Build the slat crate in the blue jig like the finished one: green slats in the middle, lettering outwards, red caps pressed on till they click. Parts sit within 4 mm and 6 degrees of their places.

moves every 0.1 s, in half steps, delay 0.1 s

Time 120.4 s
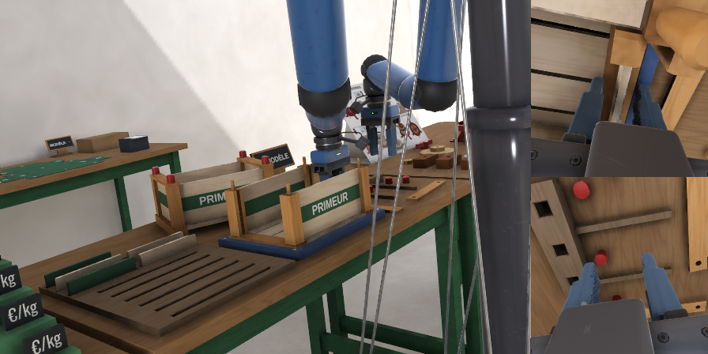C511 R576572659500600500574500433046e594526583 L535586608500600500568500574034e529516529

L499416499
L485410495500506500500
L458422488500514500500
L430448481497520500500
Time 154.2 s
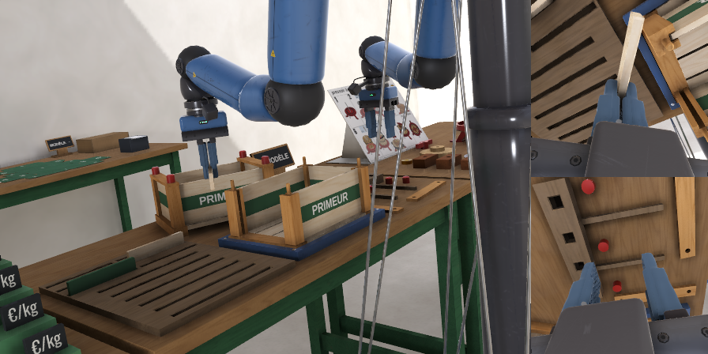C511 R576560660500600500574500433046e594514583 L472554562499600500597501523007e515515497

L574502499501438499500
L571508499500440500500
L564508500500444500500
L548508498501456499500
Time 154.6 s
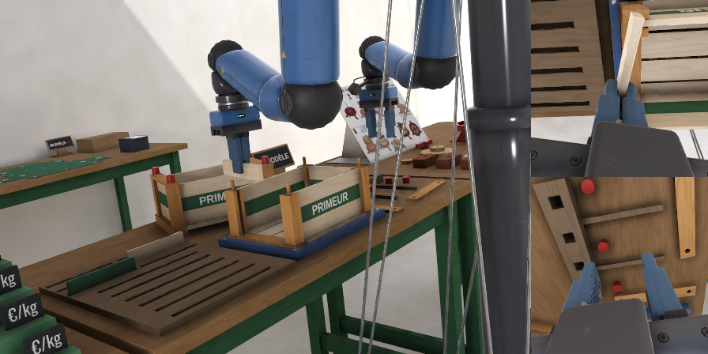C511 R576560659500600500574500433046e594514583 L488555562499600500577501564007e521516491

L533506499501470499500
L517502500
L504500502499496499500
hold
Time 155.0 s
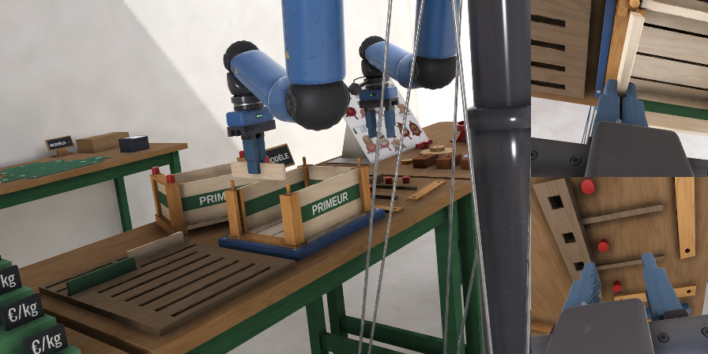C511 R576560659500600500574500433046e594514583 L492556562500600500568500574007e522516490

L499500499500500500500
hold
L500502500503500503500
L499508501504500504500
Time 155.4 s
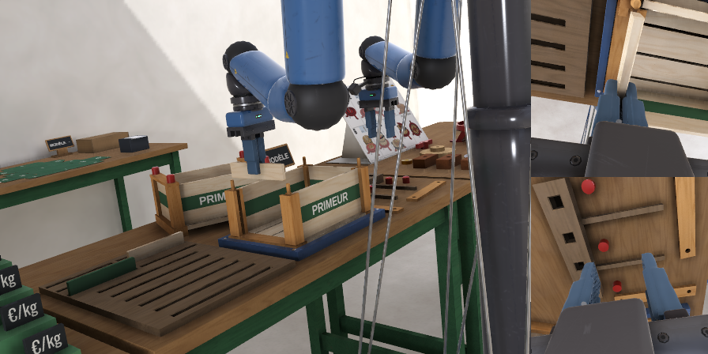C511 R576560660500600500574500433046e594514583 L492556562500600500568500574007e522516490

L500512500504500504500
L500514497504500504500
L500516500
L500516500503502503500
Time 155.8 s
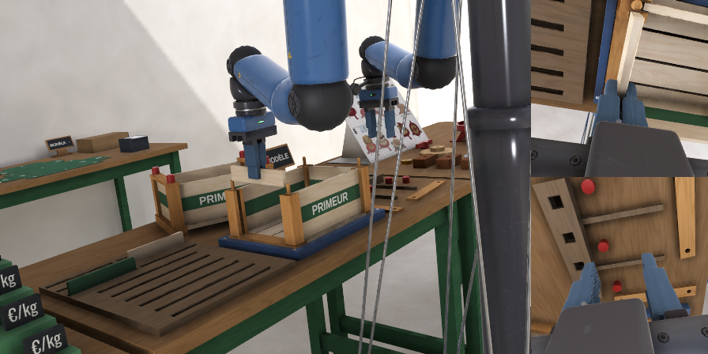C511 R576560659500600500574500433046e594514583 L492559562496600503567500574007e523516487

L500516500
L501516499
L501510499
L503506497
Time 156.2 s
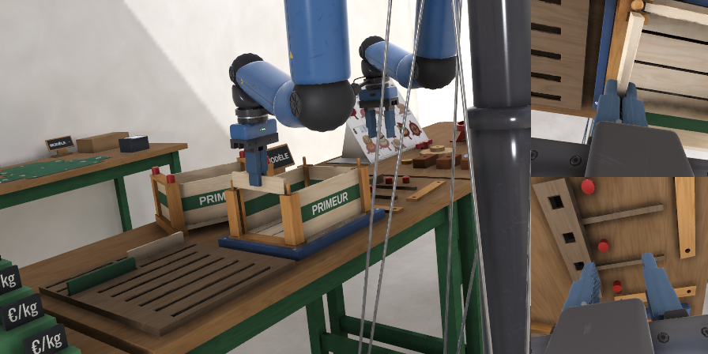C511 R576560660500600500574500433046e594514583 L492562561495600504568500573007e524516486

hold
L503502497
L501504499497500497500
L500506500496500496500
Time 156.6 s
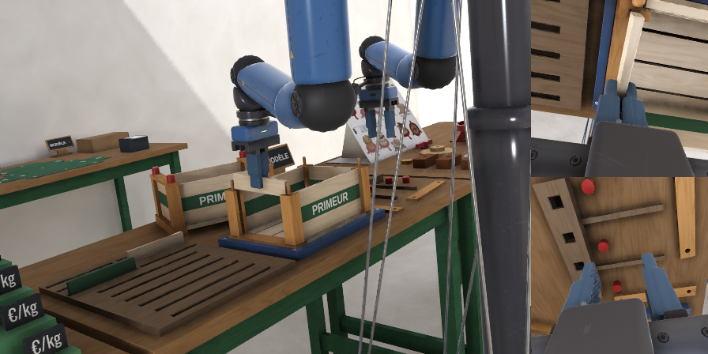C511 R576560659500600500574500433046e594514583 L493563561496600503568500573007e524516485

L499510501496500496500
L497512503494500494500
L499508501
hold
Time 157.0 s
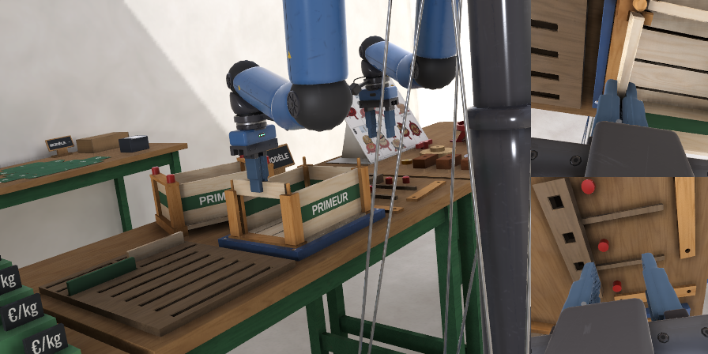C511 R576560660500600500574500433046e594514583 L492566561500600500568500573007e523516488

hold
hold
L500522500
L500546500
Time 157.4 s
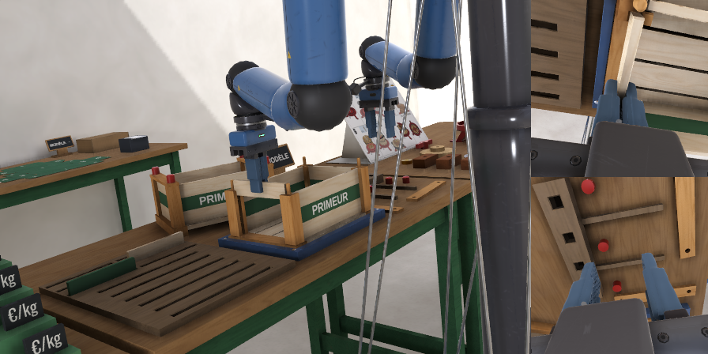C511 R576560659500600500574500433046e594514583 L492568561500600500568500573007e523516488

L499558501
L499562501
L500562500
L500558500
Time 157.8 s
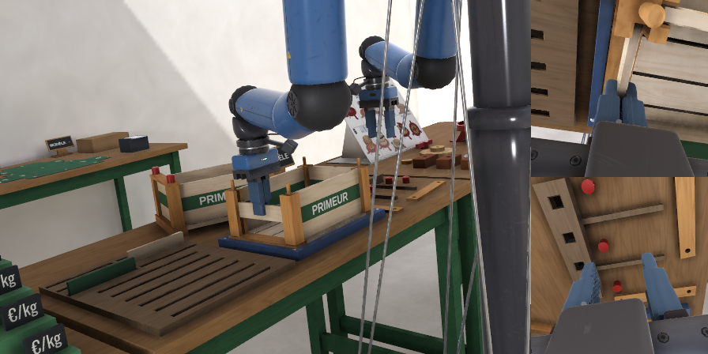C511 R576560660500600500574500433046e594514583 L492580562500600500568500573007e523516488

L500544500
L501528499
L501512499
hold
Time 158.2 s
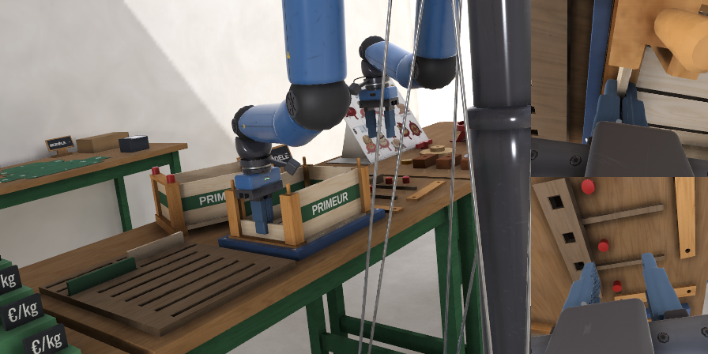C511 R576560660500600500574500433046e594514583 L492588562500600500568500573007e522516489

hold
L499502499500500500527
hold
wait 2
L500500500
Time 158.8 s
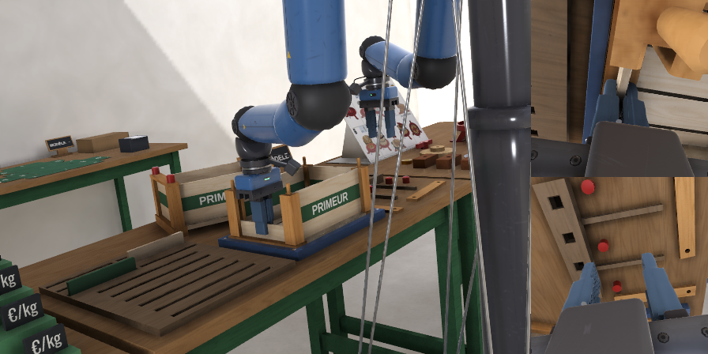C511 R576560659500600500574500433046e594514583 L492589561500600500568500573022e522516489

hold
L500484500
L500462500
L485442495500508500500
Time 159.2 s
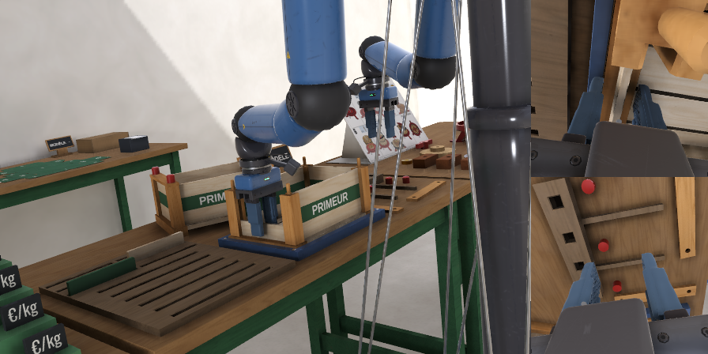C511 R576560660500600500574500433046e594514583 L492586561500600500568500573034e523516488

L458426485500524500500
L434426477500538500500
L417440471500546500500
L406460468500552500500
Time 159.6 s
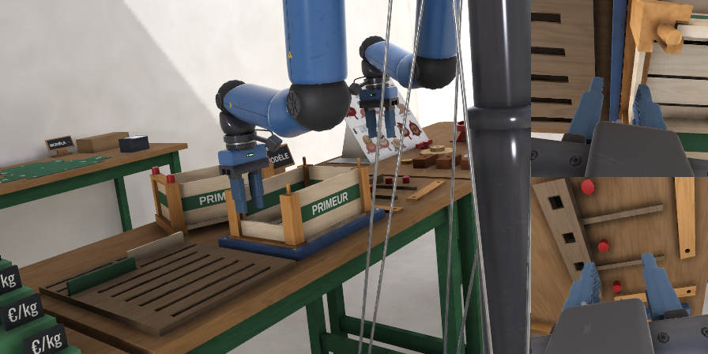C511 R576560659500600500574500433046e594514583 L482571558500600501582500557034e521516489

L400482465499558501500
L396496463499560501500
L395504462499560501500
L395508462499560501500
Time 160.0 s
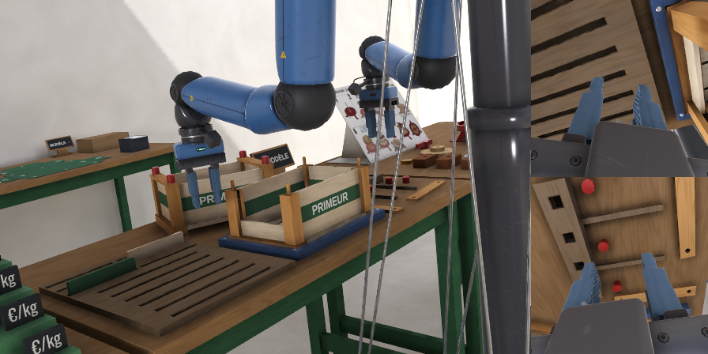C511 R576560660500600500574500433046e594514583 L459567550500600501599499517034e514515493

L395510462499560501500
L395512465499560501500
L395516465499560501500
L398516465500560503500
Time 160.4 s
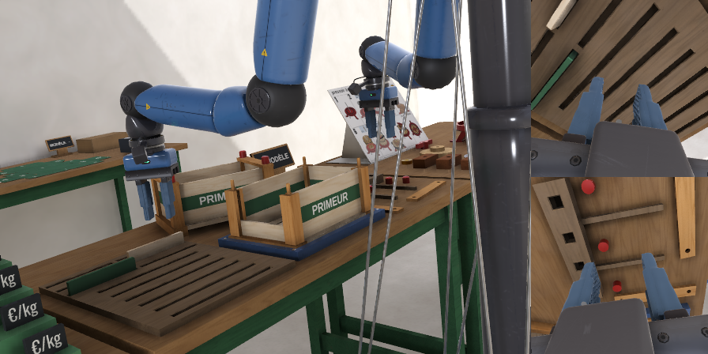C511 R576560659500600500574500433046e594514583 L436570542501600500596499471034e501512498

L402516466501558501500
L417514471500548500500
L440508477499534501500
L465504486500520503500
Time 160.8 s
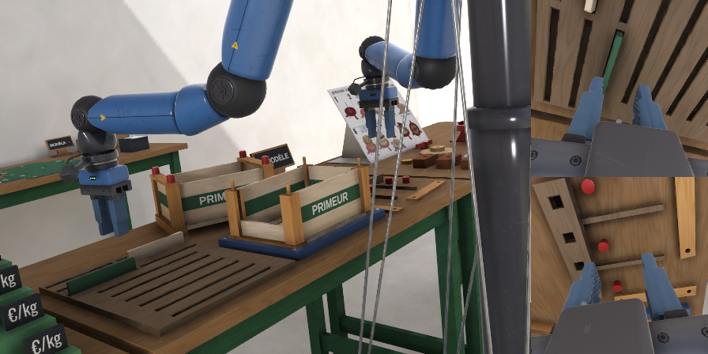C511 R576560659500600500574500433046e594514583 L416573535501600500577499437034e487506500

L486502497
L497500500500502500500
hold
hold
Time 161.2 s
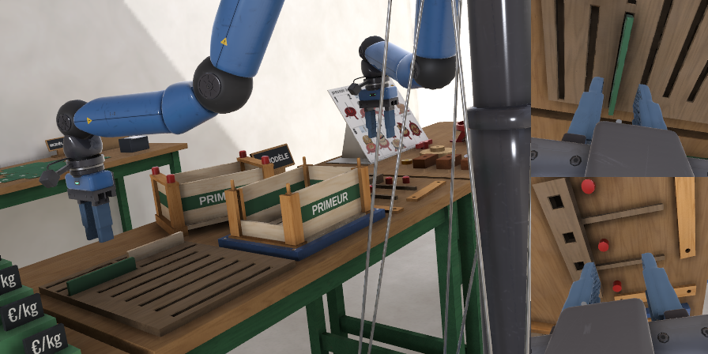C511 R576560659500600500574500433046e594514583 L413573534500600500573500432034e485506501

L497520497
L496540493
L495552491
L493556493499500501487
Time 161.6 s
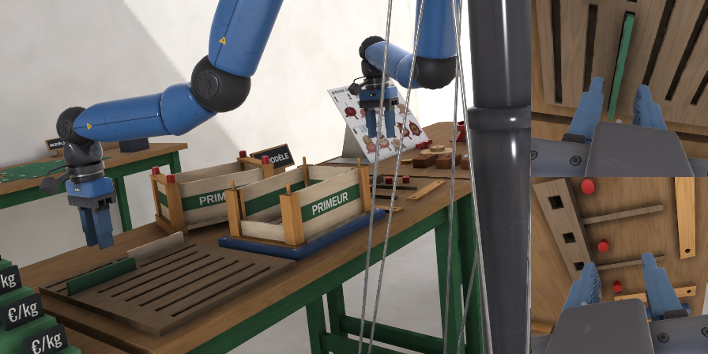C511 R576560660500600500574500433046e594514583 L413578533501600500573500432034e484505501

L496550496
L499540499501500501500
L501534499
L501528499
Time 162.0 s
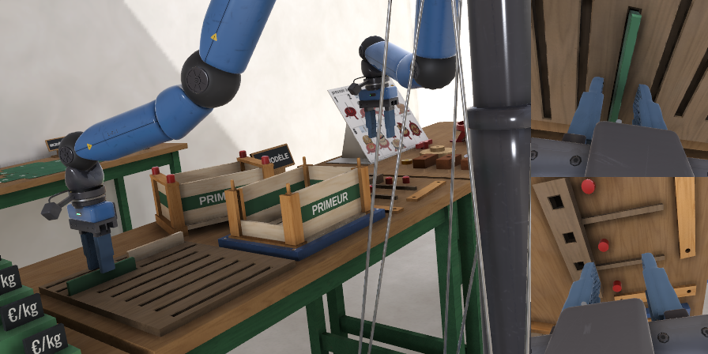C511 R576560660500600500574500433046e594514583 L412590532500600500573500432025e480502502

L500514500
L500504500
hold
L500498500500500500479
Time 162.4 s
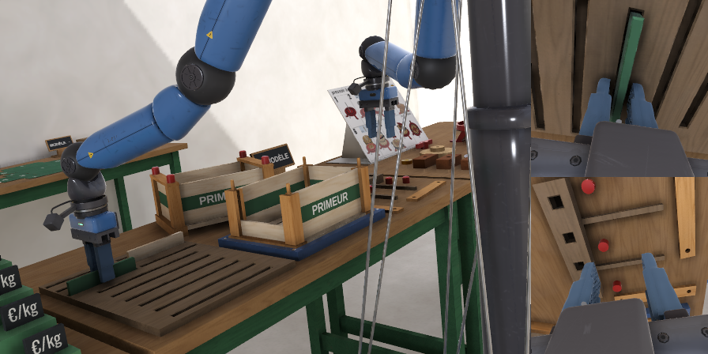C511 R576560659500600500574500433046e594514583 L412593532500600500573500432021e479501503

hold
hold
hold
hold
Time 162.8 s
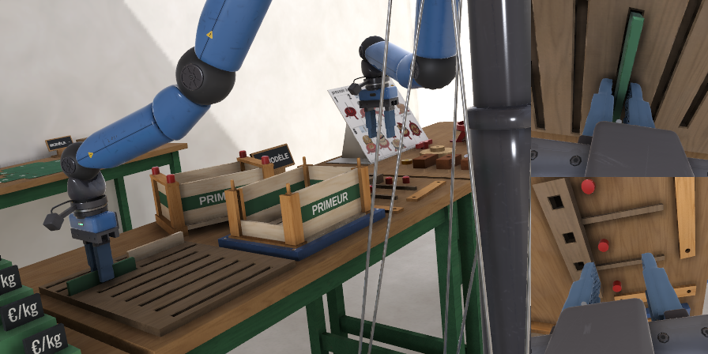C511 R576560659500600500574500433046e594514583 L412593532500600500573500432007e479501503

hold
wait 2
L500480500
L500456500
L501432499
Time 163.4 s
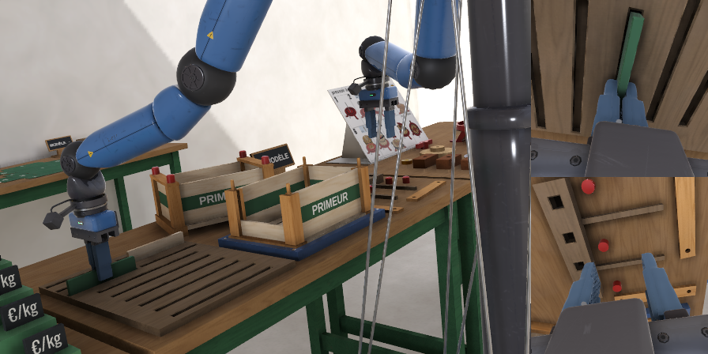C511 R576560660500600500574500433046e594514583 L412590532500600500573500432007e481503502

L503414500
L504402502
L510396504499494499500
L531402512499482499500
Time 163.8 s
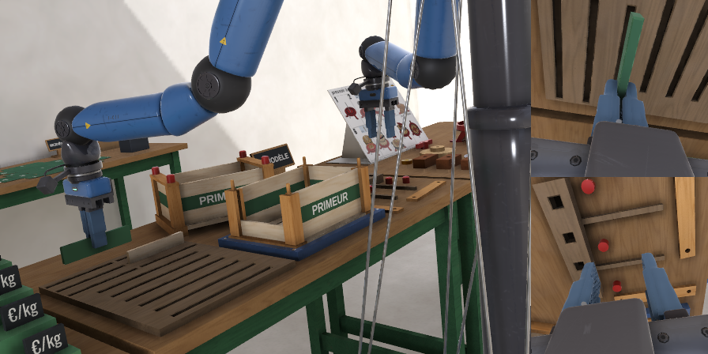C511 R576560659500600500574500433046e594514583 L412570532499600500574501432007e486506500

L556418518499468499500
L580446529500456500500
L598474536501446499500
L605492538500442497500
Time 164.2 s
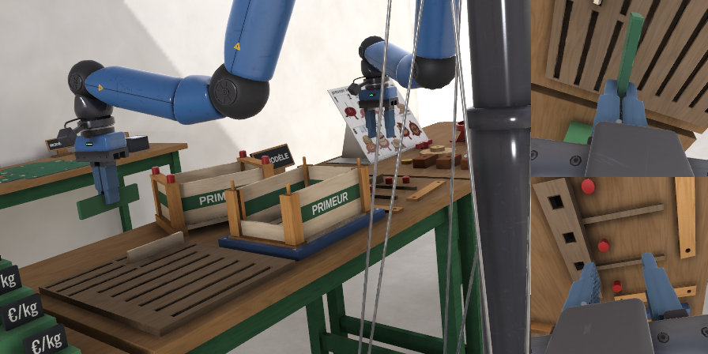C511 R576560660500600500574500433046e594514583 L426555537499600500589501455007e498511499

L605498538500440497500
L605502538501440499500
L605502538501440499500
L604502539500440497500
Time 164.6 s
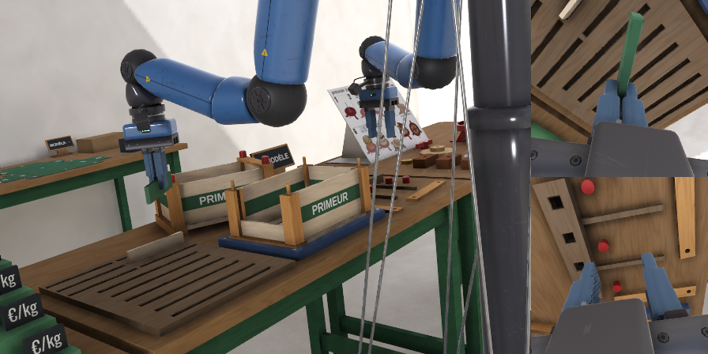C511 R576560660500600500574500433046e594514583 L450554546499600500600501499007e511515495

L605502541500440497500
L607502539500440500500
L605502538500440500500
L601500536501442499500
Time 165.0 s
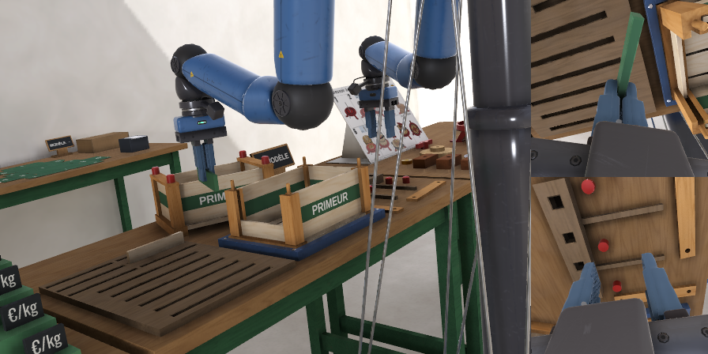C511 R576560660500600500574500433046e594514583 L473554554499600500590501543007e519516491

L594500535501448499500
L570506527500460497500
L545508518501474499500
L521506510501486499500
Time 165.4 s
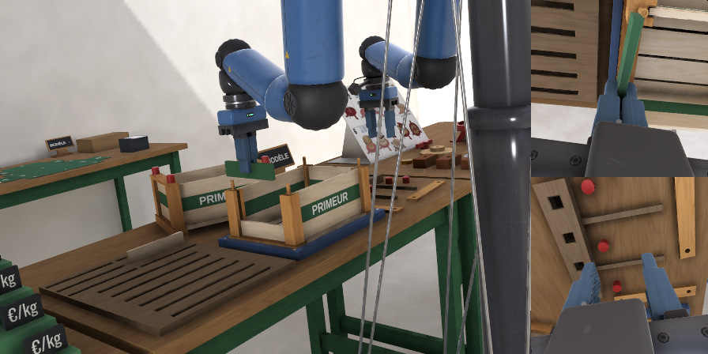C511 R576560659500600500574500433046e594514583 L491555561499600500570501571007e522516490

hold
L500500500
hold
hold
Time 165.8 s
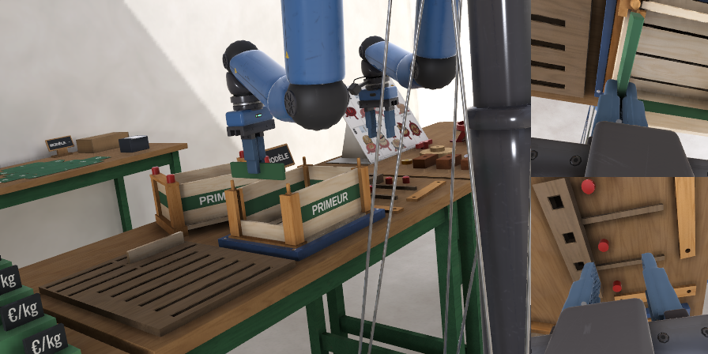C511 R576560659500600500574500433046e594514583 L492555562500600500568500574007e522516490

L500504500501500501500
L500508500504500504500
L500512500504500504500
L501516499504500504500
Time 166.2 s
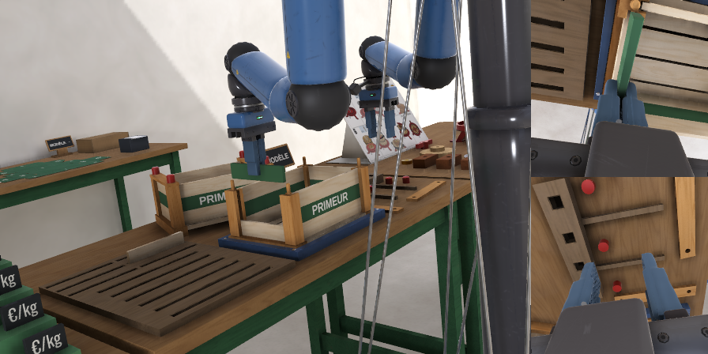C511 R576560660500600500574500433046e594514583 L492557562498600502568500574007e523516488

L501516499504502504500
L500516500
L500516500501500501500
L500516500
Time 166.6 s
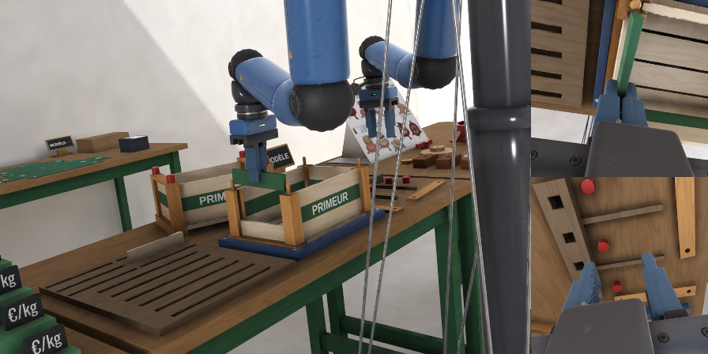C511 R576560659500600500574500433046e594514583 L492561562496600504568500573007e524516486

L501510499
L503506497
L503502497
L503502497
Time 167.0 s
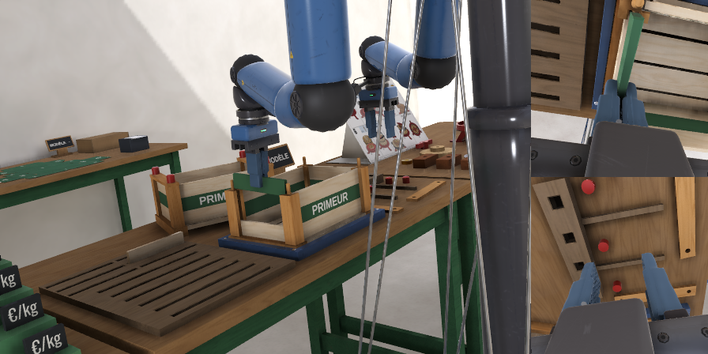C511 R576560660500600500574500433046e594514583 L493563561495600504568500573007e524516485

L501504499497500497500
L500506500496500496500
L499510501494500494500
L499512501494500494500
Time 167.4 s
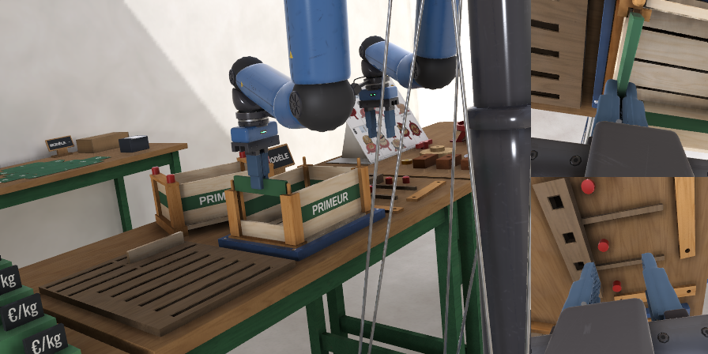C511 R576560659500600500574500433046e594514583 L493564561498600502568500573007e523516487

L499508501
hold
hold
L500520500
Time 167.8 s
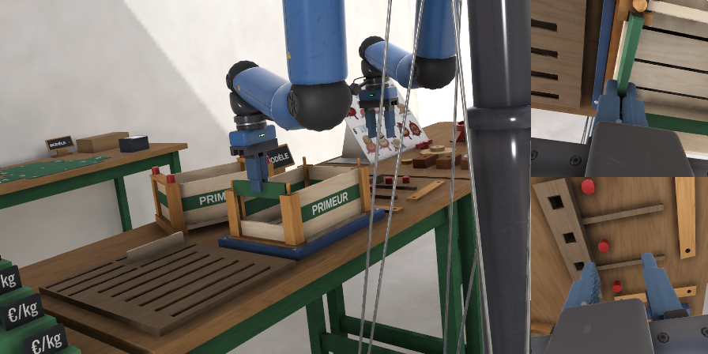C511 R576560660500600500574500433046e594514583 L493565561500600500568500573007e523516488

L500542500
L500552500
L500552500
L500542500
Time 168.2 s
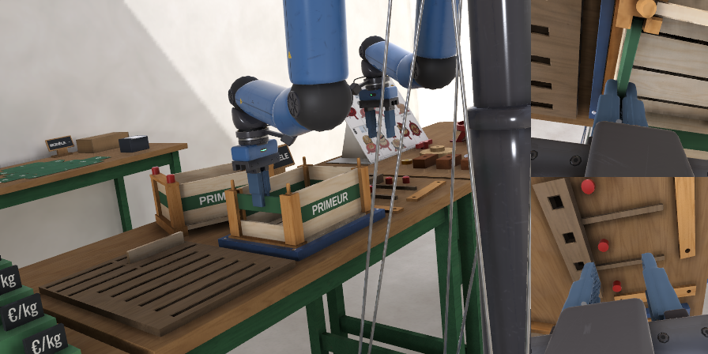C511 R576560660500600500574500433046e594514583 L493576562500600500568500573007e523516487

L500526500
L500512500
hold
hold
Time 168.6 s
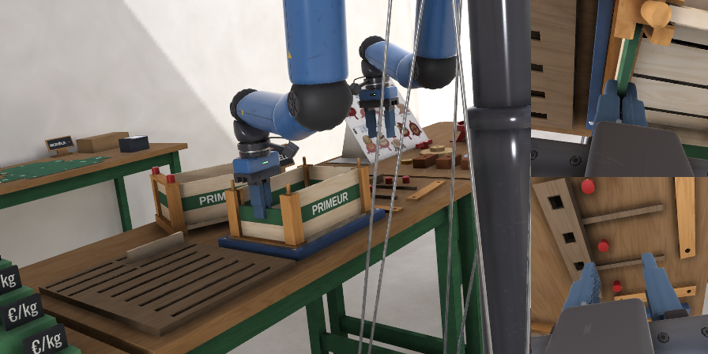C511 R576560659500600500574500433046e594514583 L493580562500600500568500573007e523516488

hold
L500500500
hold
hold
hold
L500500500500500500527
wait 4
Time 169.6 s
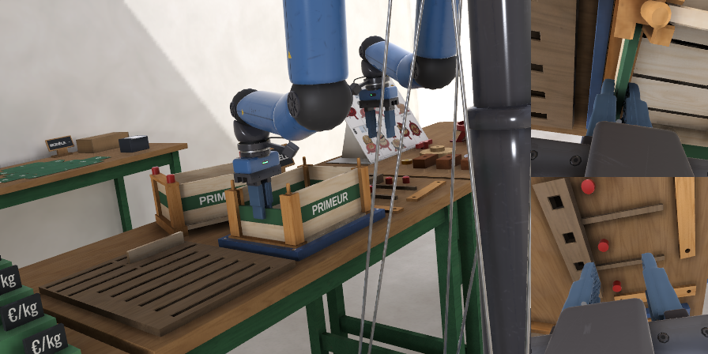C511 R576560659500600500574500433046e594514583 L493580562500600500568500573027e523516488

hold
L500490500
L499468499
L486448494500510500500
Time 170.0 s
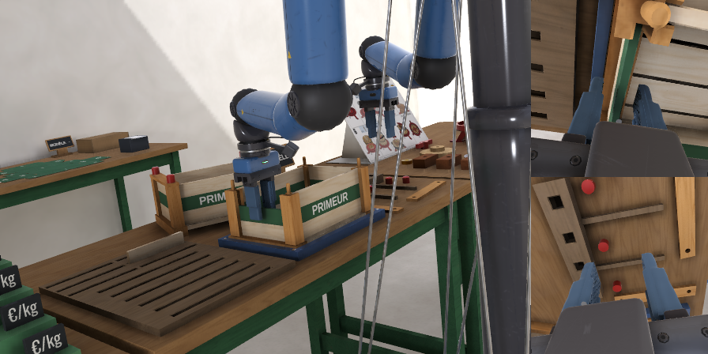C511 R576560660500600500574500433046e594514583 L492578562500600500568500573034e523516487

L457436483500530500500
L431430477500548500500
L420430474500556500500
L416440478499560501500
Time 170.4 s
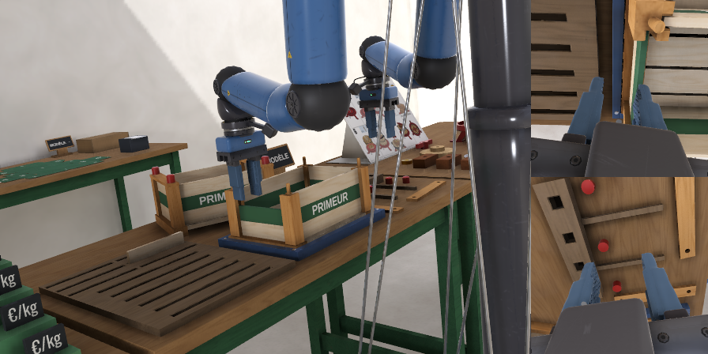C511 R576560659500600500574500433046e594514583 L482563558500600501585500553034e521516489

L412462492499566501500
L412488506497568500500
L412512520497568500500
L414532532499568501500
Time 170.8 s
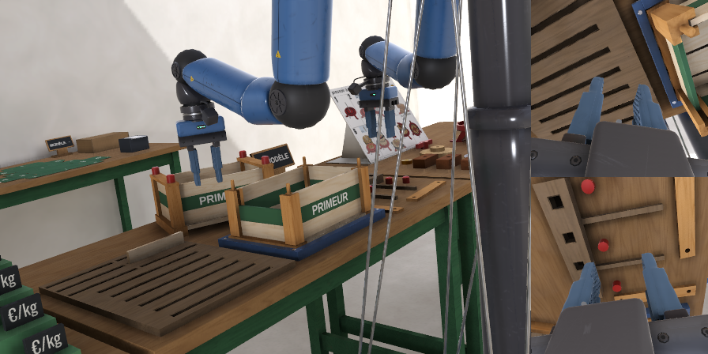C511 R576560659500600500574500433046e594514583 L462557557500600500600499505034e511514499

L417544540501568501500
L420548543501566501500
L421548542501564501500
L430542536501556501500
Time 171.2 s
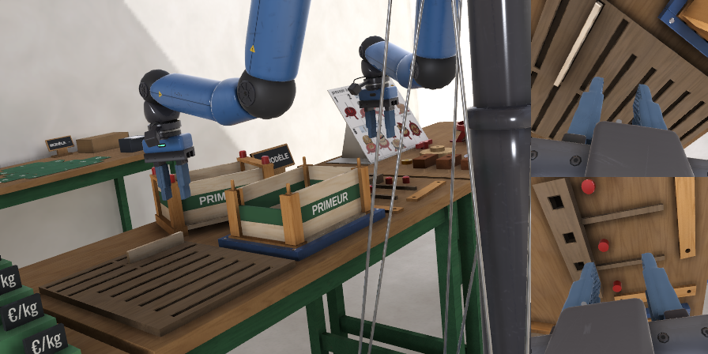C511 R576560660500600500574500433046e594514583 L444567566501600500589499455034e497508510

L450532528500542503500
L468520519500528503500
L486508508
L499502501
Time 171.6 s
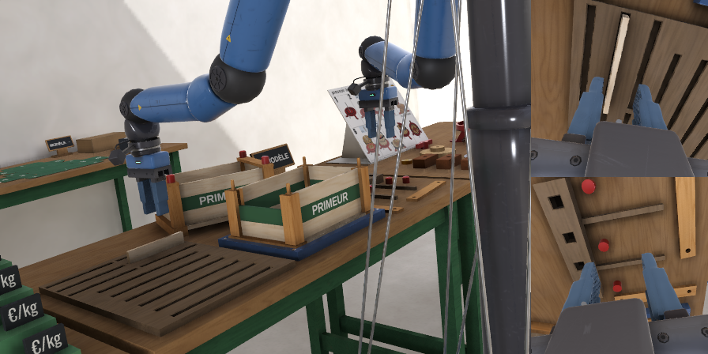C511 R576560660500600500574500433046e594514583 L433573571500600500573500432034e490503516

L503500500501500501500
hold
L499506499
L496526496
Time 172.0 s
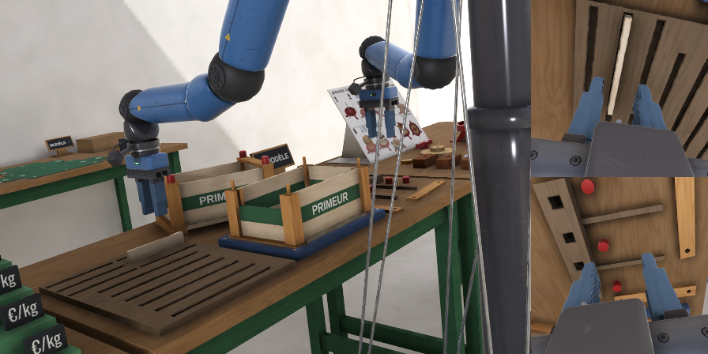C511 R576560659500600500574500433046e594514583 L434573571500600500573500432034e491503516

L494544494
L492554494
L492554494500500500487
L496548496
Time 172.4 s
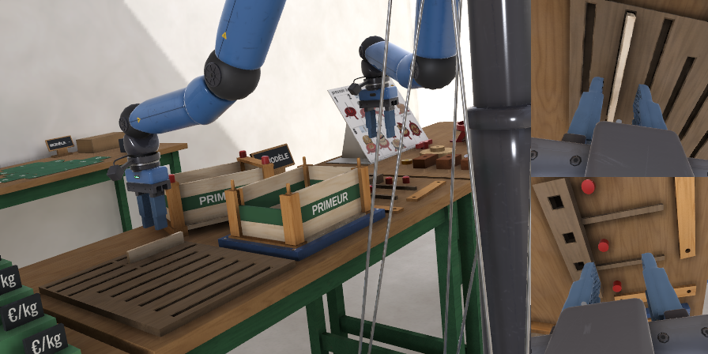C511 R576560660500600500574500433046e594514583 L432584570500600500573500432034e487500518

L499538499
L501532499
L501524499
hold
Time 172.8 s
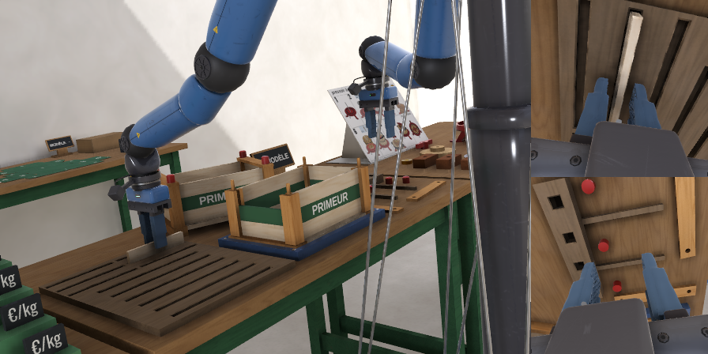C511 R576560660500600500574500433046e594514583 L432592569500600500573500432021e484498520

L500502500
L500500500500500500479
hold
hold
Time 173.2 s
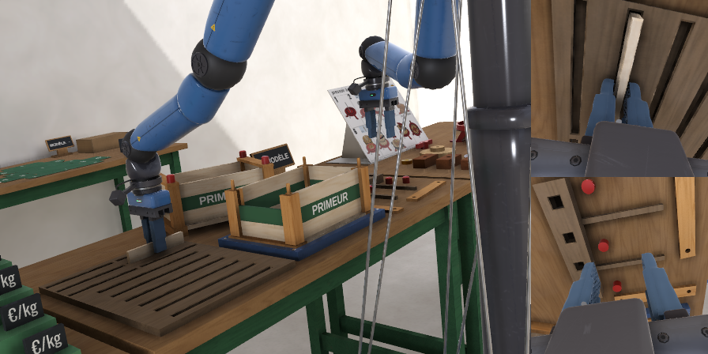C511 R576560659500600500574500433046e594514583 L432593570500600500573500432007e483497521

hold
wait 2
L500480500
L501458499500498500500
L511440497500492500500
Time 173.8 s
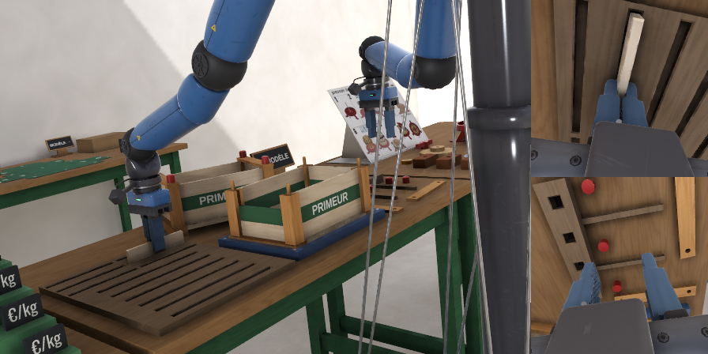C511 R576560660500600500574500433046e594514583 L432590570500600500573500432007e486500519

L520424498500488500500
L524410496500484500500
L528402495499480499500
L536402494500472497500
